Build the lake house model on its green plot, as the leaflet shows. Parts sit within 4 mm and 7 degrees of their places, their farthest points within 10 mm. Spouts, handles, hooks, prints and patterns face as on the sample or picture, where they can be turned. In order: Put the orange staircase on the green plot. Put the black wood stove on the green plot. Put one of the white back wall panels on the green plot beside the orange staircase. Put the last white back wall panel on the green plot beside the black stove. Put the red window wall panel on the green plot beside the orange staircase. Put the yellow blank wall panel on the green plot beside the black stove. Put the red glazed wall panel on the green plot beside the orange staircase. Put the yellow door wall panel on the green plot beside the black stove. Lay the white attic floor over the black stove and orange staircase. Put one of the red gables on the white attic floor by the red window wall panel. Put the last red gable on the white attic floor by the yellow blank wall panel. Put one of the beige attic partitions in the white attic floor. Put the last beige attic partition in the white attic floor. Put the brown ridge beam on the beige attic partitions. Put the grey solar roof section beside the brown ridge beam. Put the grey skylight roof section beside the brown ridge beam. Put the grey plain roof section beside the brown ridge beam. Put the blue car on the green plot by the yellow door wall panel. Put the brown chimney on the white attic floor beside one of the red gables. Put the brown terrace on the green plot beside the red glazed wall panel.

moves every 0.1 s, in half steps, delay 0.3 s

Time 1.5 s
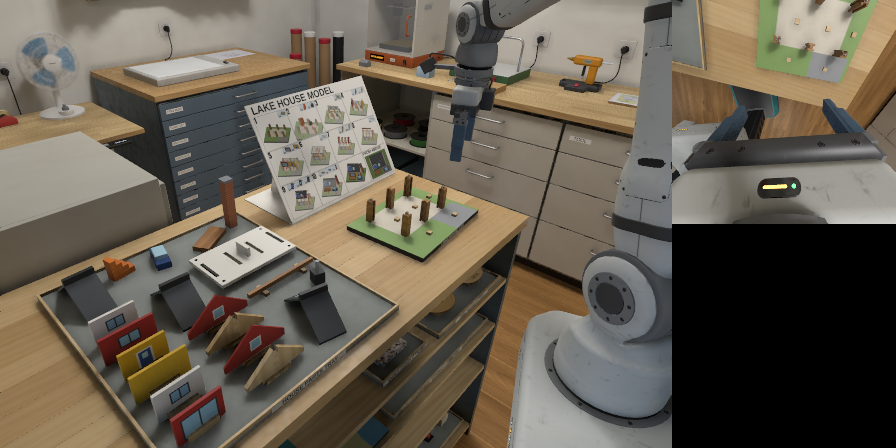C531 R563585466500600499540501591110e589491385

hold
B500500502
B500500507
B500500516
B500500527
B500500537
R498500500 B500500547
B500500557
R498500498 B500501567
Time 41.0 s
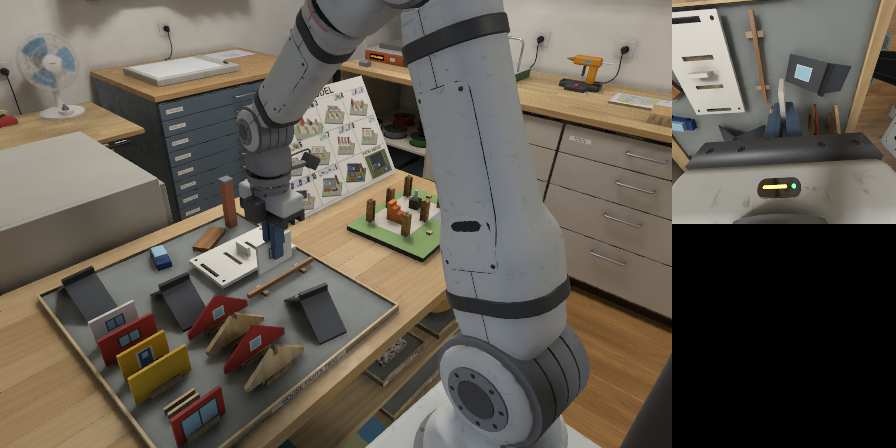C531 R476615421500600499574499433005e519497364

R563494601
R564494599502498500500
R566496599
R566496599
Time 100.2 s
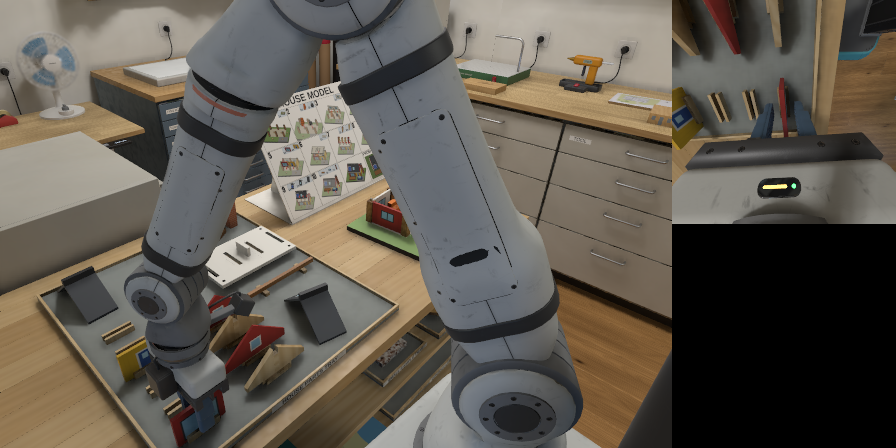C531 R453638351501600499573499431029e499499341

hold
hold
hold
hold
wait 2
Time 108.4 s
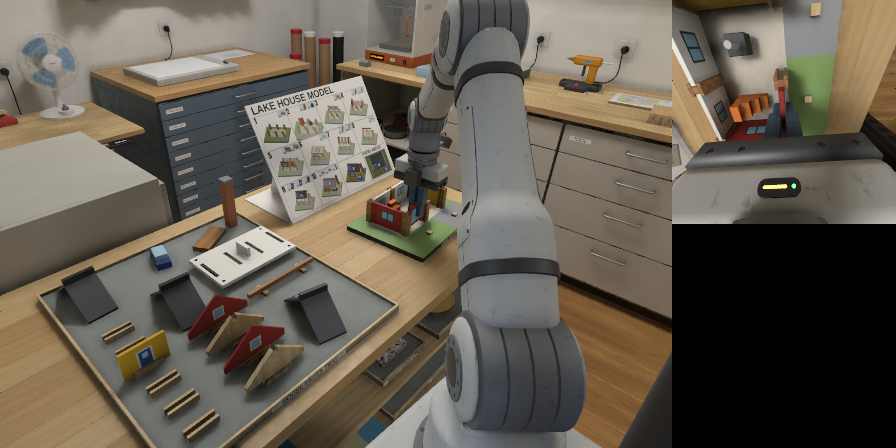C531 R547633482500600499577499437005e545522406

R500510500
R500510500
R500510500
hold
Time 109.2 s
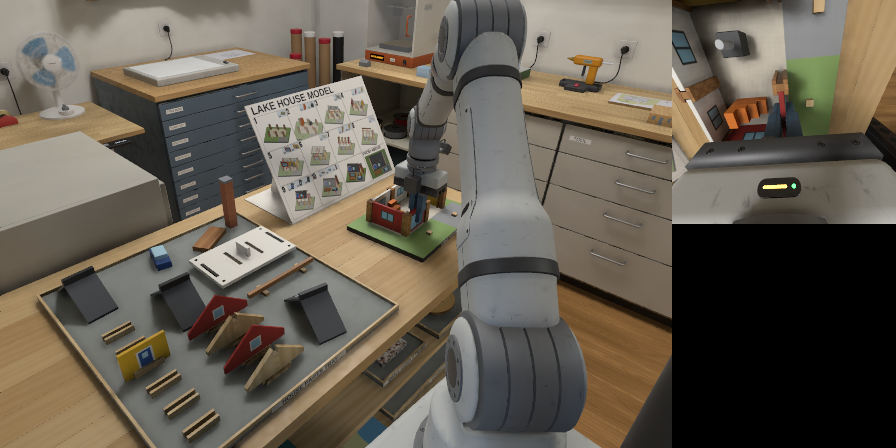C531 R547636482500600499577499437005e545523407

hold
hold
hold
hold
R500478500
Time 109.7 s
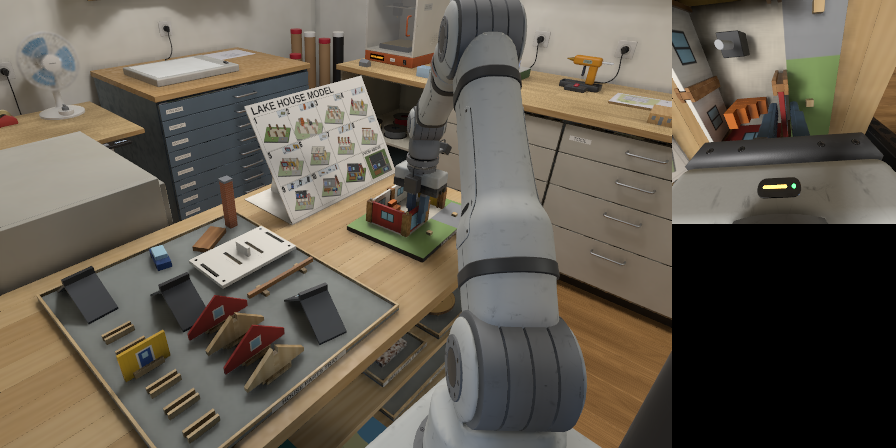C531 R547636482500600499577499437017e545523407

R498456500
R490434492
R475430477
R448444456
R425468436500502500500
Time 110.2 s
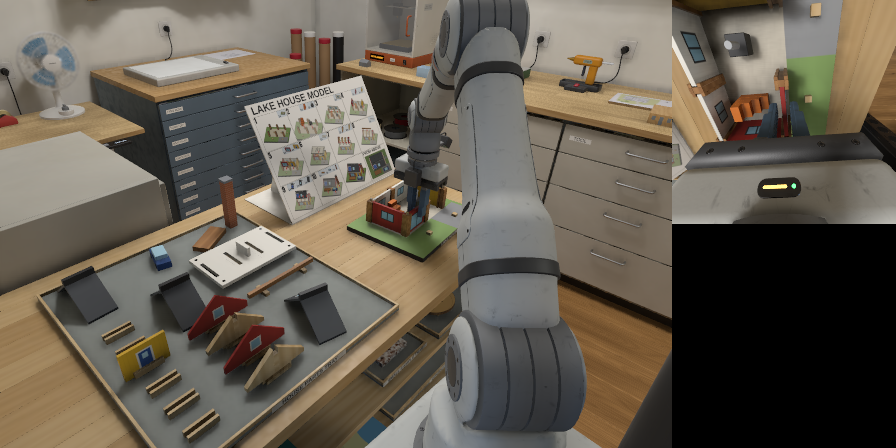C531 R546629481500600499577500437017e544520403

R411490424
R409498422498502500503
R409500422
R409498424500502502500
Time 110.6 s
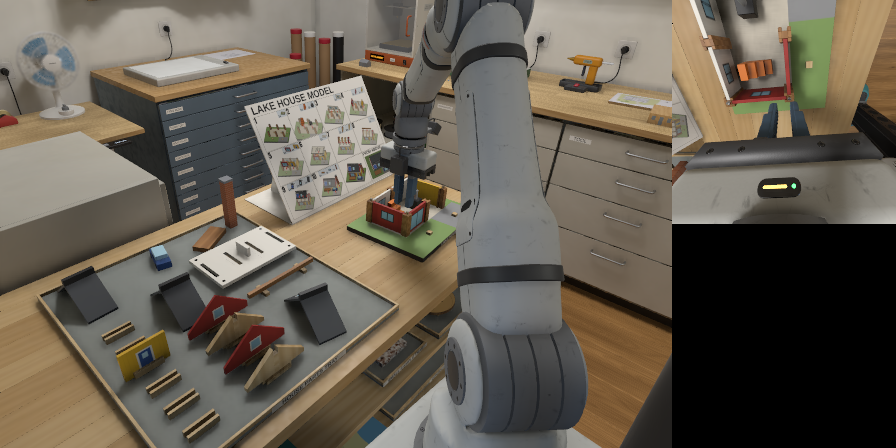C531 R533621470500600499577500436017e538510393

R409498422
R409500422
R409500422498502500500
R409500424
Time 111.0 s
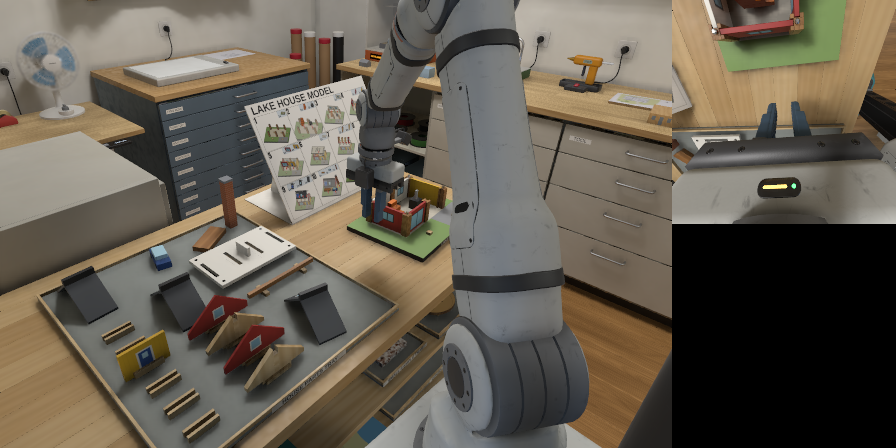C531 R515621454500600500576500435020e531504383

R409498424500502500503
R409500422
R409500422500502502500
R409500424
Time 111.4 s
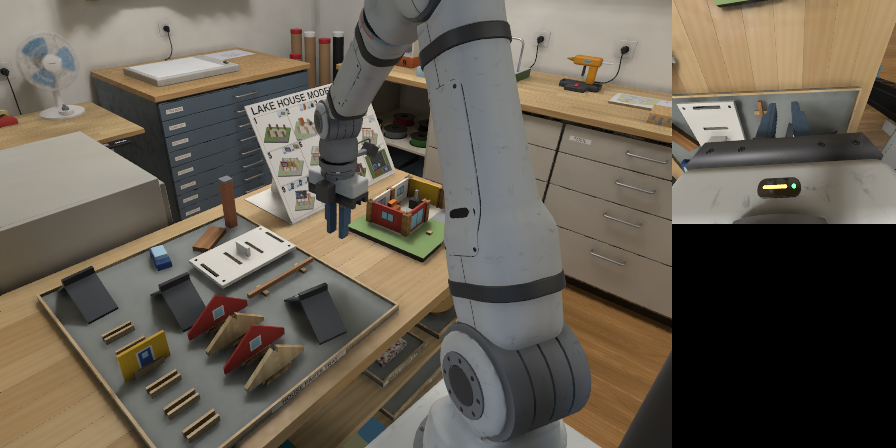C531 R496621438501600499575499434020e524501375

R409500424
R409498424
R409500422498502500500
R409500422498502500503
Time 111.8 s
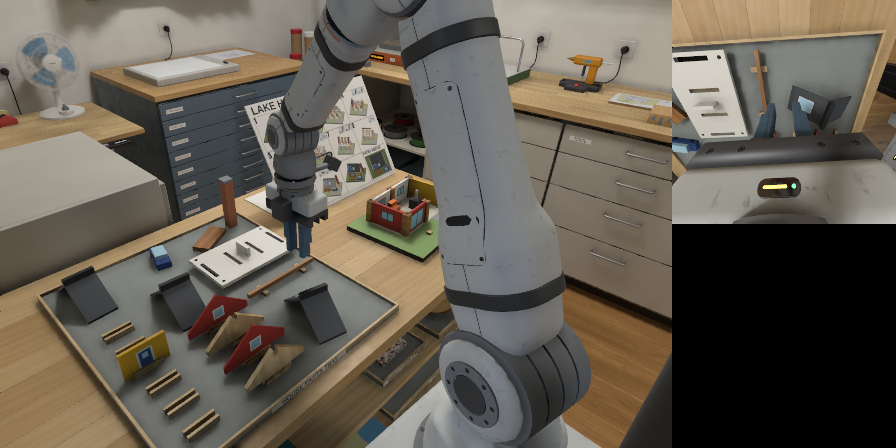C531 R478621423500600500575500434023e517499367

R409500422
R409500422500502502500
R409500422
R409500424
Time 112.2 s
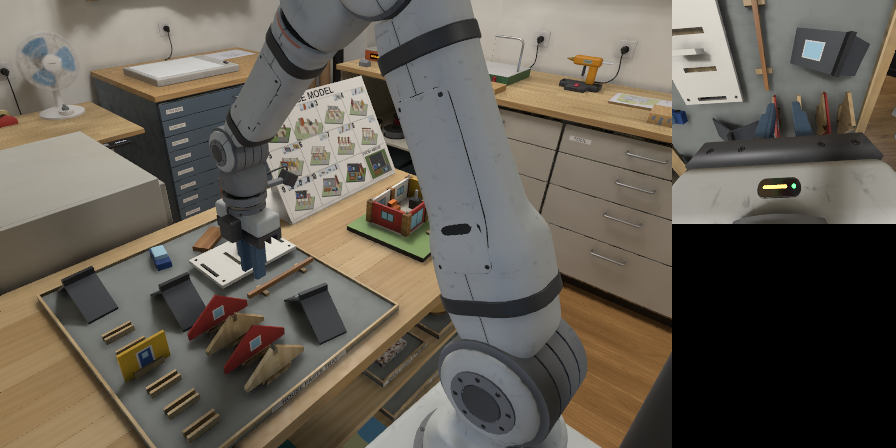C531 R462621409501600499574499433025e512499362

R409500424
R409502424498502500500
R415510426
R425520434
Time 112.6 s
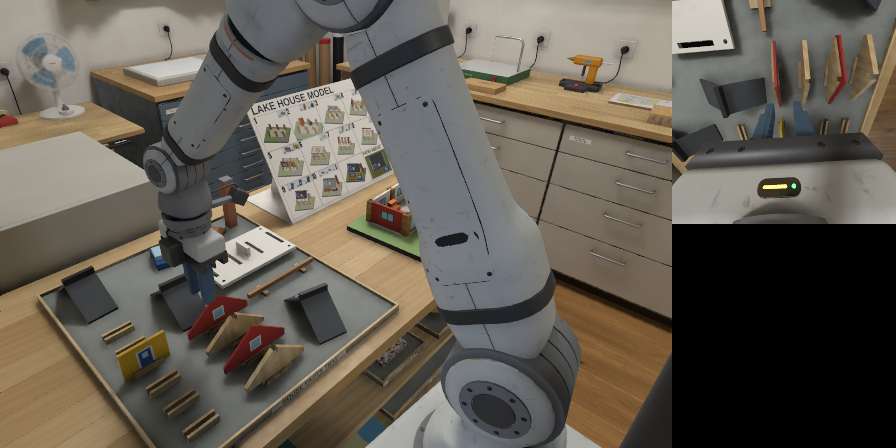C531 R441621391501600500574499432026e501501355

R450528458
R475530479
R492520494500502502500
hold
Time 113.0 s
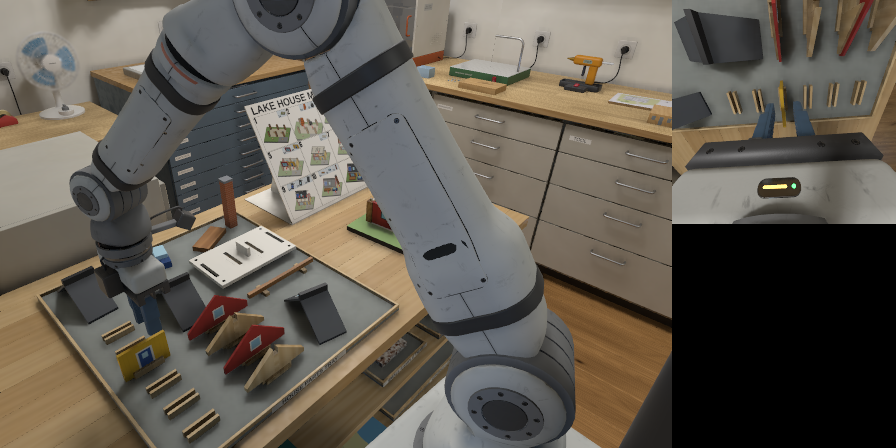C531 R427623379501600500573499432026e493504352

hold
hold
R500512502
R500526502
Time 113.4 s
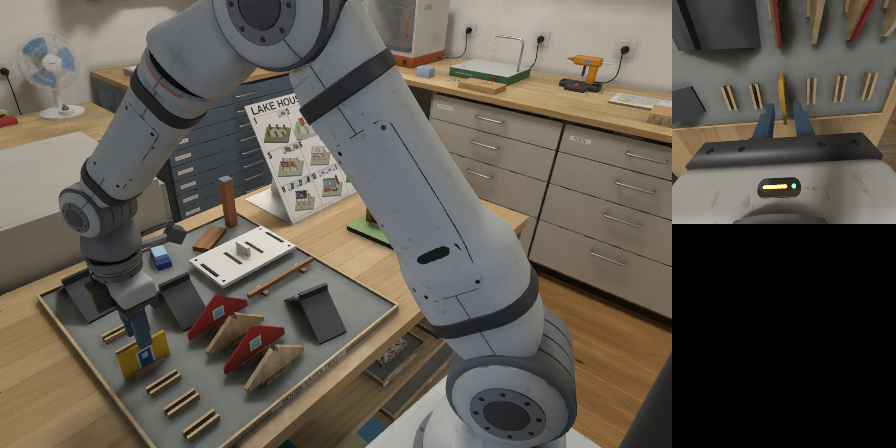C531 R425627378500600500572499431026e489507352

R500542500
R500546500
R500540500
R500528500
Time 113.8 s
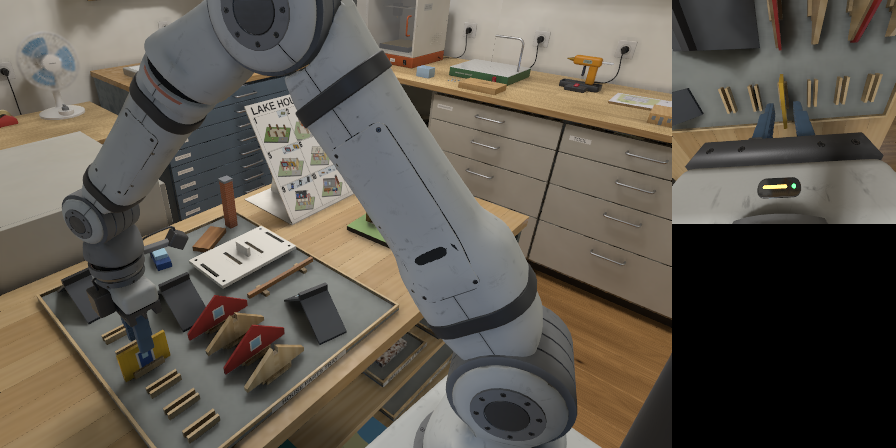C531 R425632378500600499572499431026e487509353

R500514500
hold
hold
R500498500500498500474
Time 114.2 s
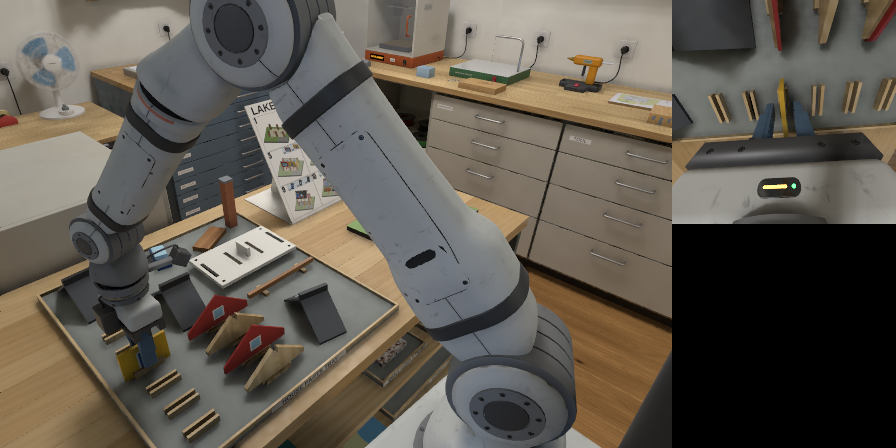C531 R425638378500600499572499431026e484511354

hold
hold
hold
hold
hold
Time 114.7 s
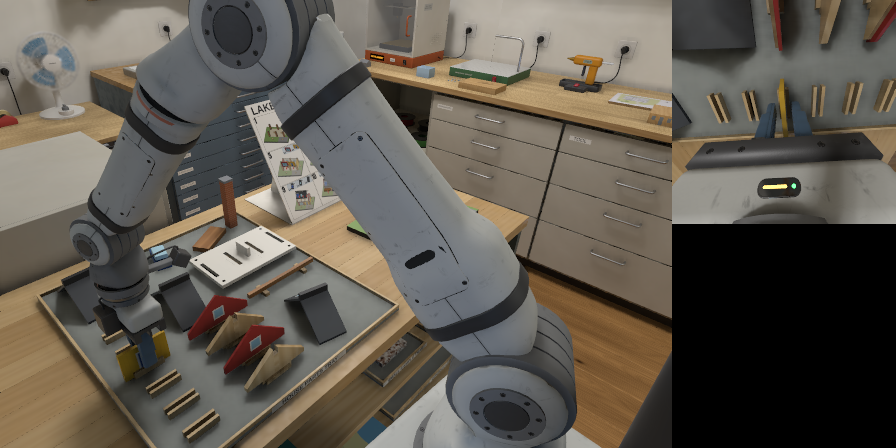C531 R425638378500600499573499432013e484511354

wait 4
R502480500
R504458504
R515438529
R527434555
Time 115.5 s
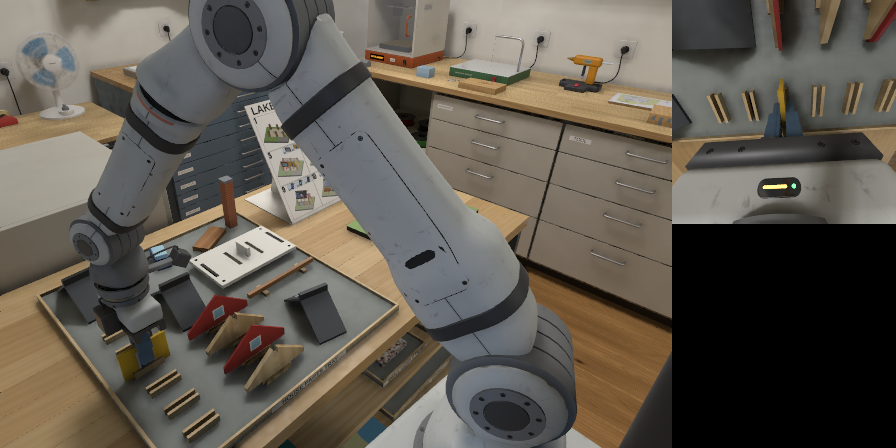C531 R425638378501600499573499432005e484511354

R540444582
R548458594
R555470601
R562476599
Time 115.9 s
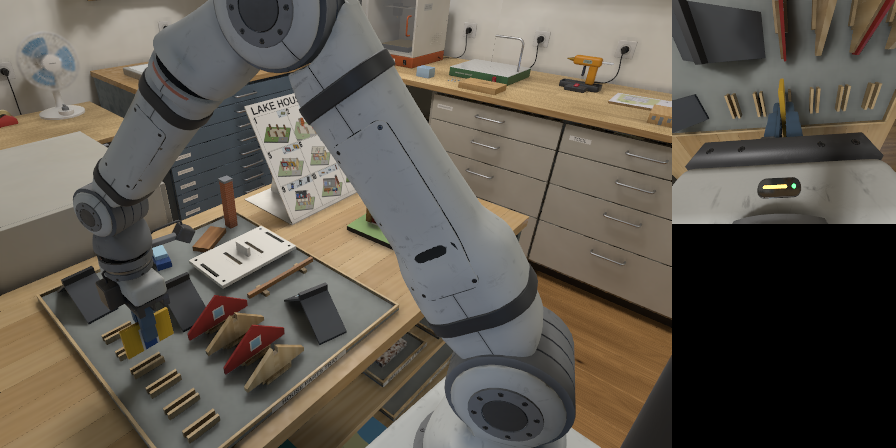C531 R428627383500600499573499432005e491507355

R570480593502498500500
R574482589
R578484588
R578486586500498498500
